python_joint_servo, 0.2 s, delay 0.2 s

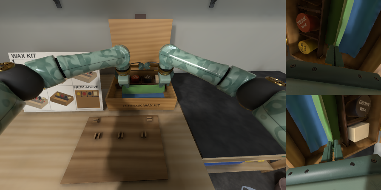R joints 101 18 -80 72 98 -102 -6, 687 -101 93, 36 0 -93, 93 1 36, 7. L joints 109 17 -94 72 104 -91 -6, 685 90 91, 35 0 -93, -93 0 -35, 2. Torso joints 197. Base. Head 0 42. Camera 216 0 436, 74 0 -67, 0 -100 0
right.servo_j([1.759, 0.320, -1.393, 1.263, 1.715, -1.782, -0.105])
right.gripper.move(0.007)
left.servo_j([1.903, 0.303, -1.645, 1.258, 1.819, -1.591, -0.102])
left.gripper.move(0.002)
torso.move(0.197)
base.move(0.000, 0.000, 0.000)
head.move(0.002, 0.732)

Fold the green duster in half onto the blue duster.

right.servo_j([1.751, 0.368, -1.437, 1.377, 1.740, -1.779, -0.029])
left.servo_j([1.896, 0.341, -1.663, 1.362, 1.827, -1.601, -0.030])
left.gripper.move(0.000)
